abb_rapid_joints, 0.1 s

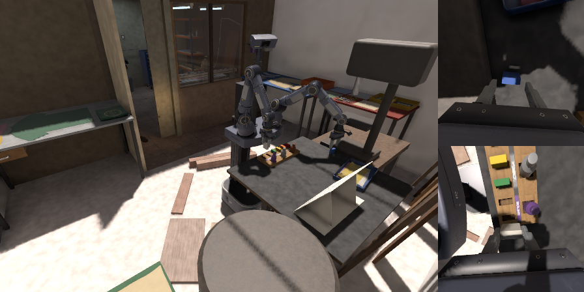R joints -64 24 -61 135 7 34 -88, 298 -169 947, 0 4 -100, 100 -5 0, 43. L joints -6 52 -39 80 14 49 -36, 536 355 872, 0 0 -100, -15 -99 0, 60. Torso joints 545. Base. Camera 1235 -1257 1759, -70 50 -51, 58 82 0
T_ROB_R: MoveAbsJ [-64.0,24.5,-60.9,135.3,6.8,33.8,-87.8], vmax, fine, tool0;
T_ROB_R: g_MoveTo 42.7;
T_ROB_L: MoveAbsJ [-5.9,52.0,-38.6,79.9,14.0,48.8,-35.8], vmax, fine, tool0;
T_ROB_L: g_MoveTo 59.6;
Set_torso [545.3];
Set_base [0.0,0.0,0.0];

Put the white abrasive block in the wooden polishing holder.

T_ROB_R: MoveAbsJ [-54.3,28.5,-51.9,138.6,10.6,25.2,-93.7], vmax, fine, tool0;
T_ROB_R: g_MoveTo 37.6;
Set_base [0.0,0.1,0.0];
